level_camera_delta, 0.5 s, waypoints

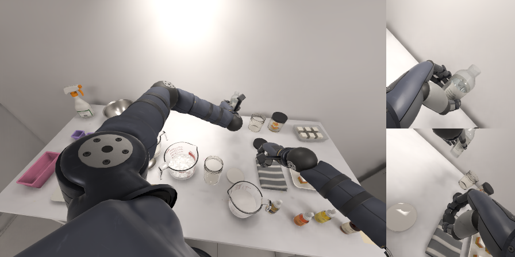R 292 574 358, -3 100 5, 2 -5 100, 19, tips 15 28 124, 23 61 124, 6 64 125, -10 42 56, -22 41 51. L 217 520 671, 63 41 66, 74 -4 -67, 43, tips 15 -18 124, 21 -76 125, 4 -76 125, -13 -73 122, -28 -72 109. Camera 1572, 0 72 69, 100 0 0

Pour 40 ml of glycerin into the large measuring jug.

R550414438509503507485t502528490i499488496m499485493r500501500l500500500 L463407433482469507486t501480496i500511498m500506499r500503499l500500500
